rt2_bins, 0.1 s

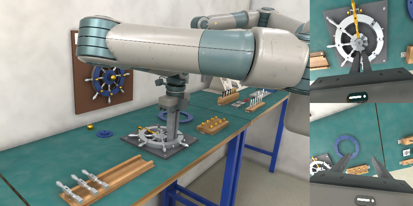R 607 -176 958, 0 0 -100, -36 -93 0, 87. L 462 163 806, 0 1 -100, 6 -100 -1, 9. Base. Camera -37 809 1186, 65 -71 -29, -73 -68 4

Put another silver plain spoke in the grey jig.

0 128 128 128 128 128 128 82 128 128 130 128 128 128 207 128 128 128
